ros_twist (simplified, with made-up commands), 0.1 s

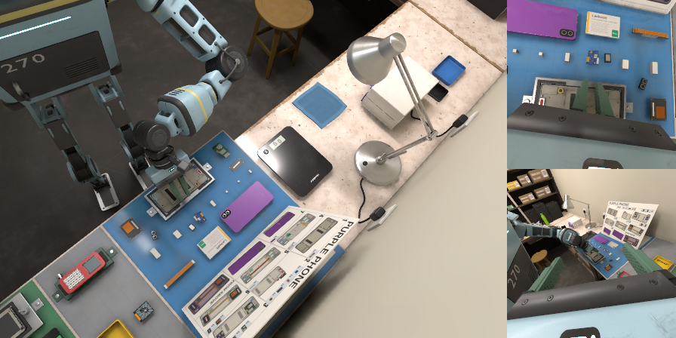R 376 -241 396, 29 92 -27, 95 -31 -2, 110. L 485 153 48, 57 8 -82, 13 -99 -1, 14. Base. Camera 810 57 1027, -28 29 -91, 50 86 12

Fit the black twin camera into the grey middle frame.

right_twist: {linear: {x: 0.000, y: 0.000, z: 0.000}, angular: {x: 0.00, y: 0.00, z: 0.00}}
right_gripper: {position: 0.110}
left_twist: {linear: {x: 0.064, y: -0.193, z: -0.001}, angular: {x: -0.02, y: -0.01, z: -0.38}}
left_gripper: {position: 0.014}
cmd_vel: {linear: {x: 0.000, y: 0.000}, angular: {z: 0.00}}
